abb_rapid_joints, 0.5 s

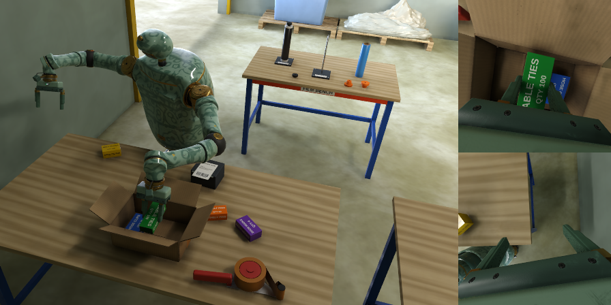R joints 55 82 -26 110 124 -98 20, 504 -414 175, 33 24 -91, 56 -83 -1, 110. L joints 89 57 -60 69 103 -109 67, 634 496 124, 23 10 -97, 42 -91 0, 49. Torso joints 198. Base. Camera 1293 1365 1149, -64 -52 -57, -65 76 5
T_ROB_R: MoveAbsJ [54.8,82.3,-26.0,109.7,123.8,-97.9,19.9], vmax, fine, tool0;
T_ROB_R: g_MoveTo 110.0;
T_ROB_L: MoveAbsJ [88.6,56.7,-60.0,68.9,102.8,-108.7,67.2], vmax, fine, tool0;
T_ROB_L: g_MoveTo 49.1;
Set_torso [198.3];
Set_base [0.0,0.0,0.0];

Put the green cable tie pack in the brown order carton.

T_ROB_R: MoveAbsJ [54.7,82.4,-26.0,109.7,123.8,-97.8,19.8], vmax, fine, tool0;
T_ROB_L: MoveAbsJ [79.6,55.5,-59.9,66.9,95.1,-95.8,61.5], vmax, fine, tool0;
T_ROB_L: g_MoveTo 46.8;
